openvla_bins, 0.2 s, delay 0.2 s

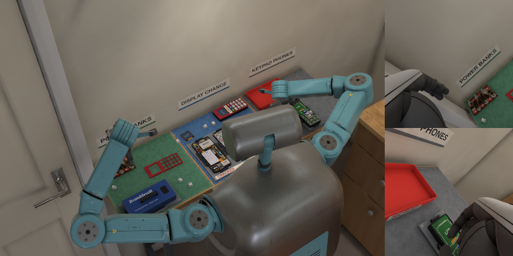R 402 -83 2075, 7 65 76, 67 -60 44, 6, tips 18 32 106, 18 63 107, 6 43 74. L -223 73 1598, 4 67 74, 53 61 -58, 96, tips 15 12 123, 21 -106 124, 4 -106 125. Base. Camera 1551, -4 -67 -74

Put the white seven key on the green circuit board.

100 129 127 127 110 106 14 128 128 128 128 128 128 128 128 128 128 128 128 128 128 128 255 128 128 128 128 128 128 128 128 128 128 128 128
